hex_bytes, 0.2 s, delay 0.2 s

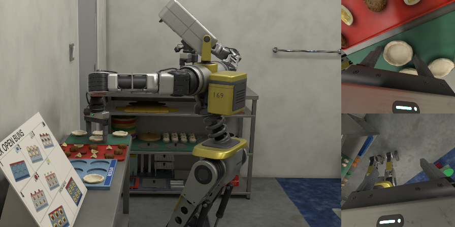R 98 294 2269, 0 100 0, 52 0 85, 110. L -319 540 1949, 0 100 0, -84 0 55, 85. Camera 1429, 1 21 98, 100 -3 0

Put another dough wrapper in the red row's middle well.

8008008008008008000008008008008008008003AD
